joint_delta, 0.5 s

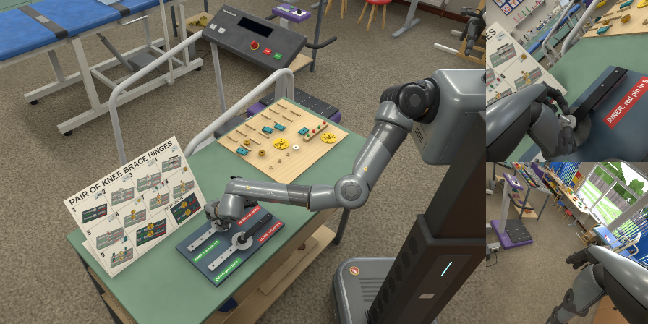R joints 86 79 -53 120 -102 99 -102, 472 -154 476, 0 -1 -100, 94 -34 0, 96, tips 17 -13 122, 29 106 123, 6 107 125, -18 107 121. L joints -42 29 59 73 79 -55 -50, 3 750 46, 1 0 -100, -83 -56 -1, 11, tips 17 -27 108, 25 -64 110, 6 -45 64, -14 -42 57. Torso joints 770. Base. Camera -823 680 1142, 72 -1 -70, -1 -100 0

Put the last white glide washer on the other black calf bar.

R499501500500500499499500 L468476498598476490568516t500510500i501487499m500501510r500502508
